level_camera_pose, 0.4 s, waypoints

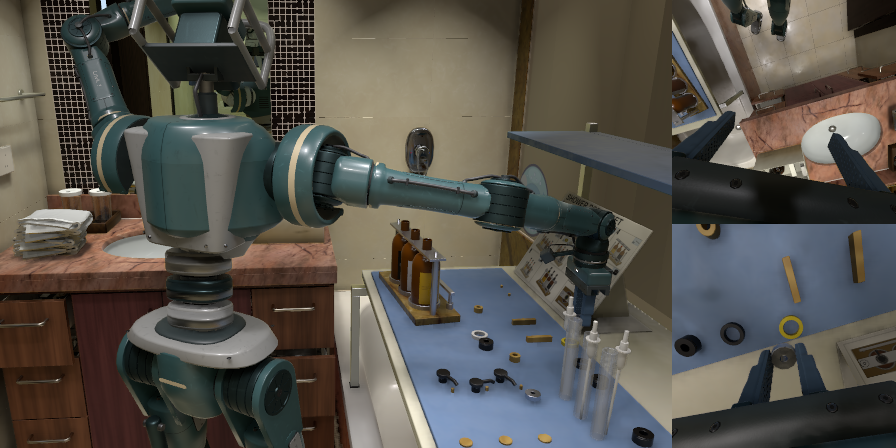R 527 526 1099, 0 100 1, 0 -1 100, 27. L -308 48 1436, 0 100 0, -90 0 43, 110. Base. Camera 1462, 0 28 96, 100 0 0
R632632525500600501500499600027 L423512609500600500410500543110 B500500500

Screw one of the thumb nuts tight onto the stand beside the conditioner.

R605617537499600500454500589017
